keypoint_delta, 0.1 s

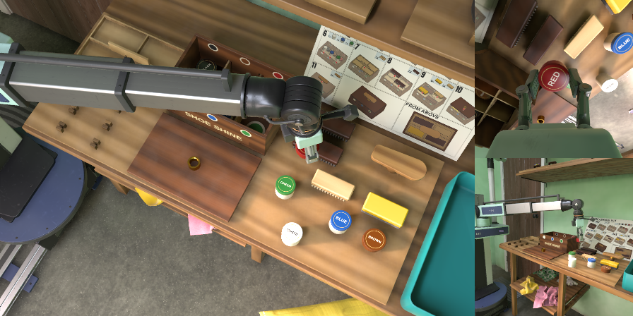R 128 1097 448, 14 99 3, 25 -1 -97, 50. Base. Camera 1236, -2 93 36, 100 2 0

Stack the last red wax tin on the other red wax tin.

R470487562500500489500500515
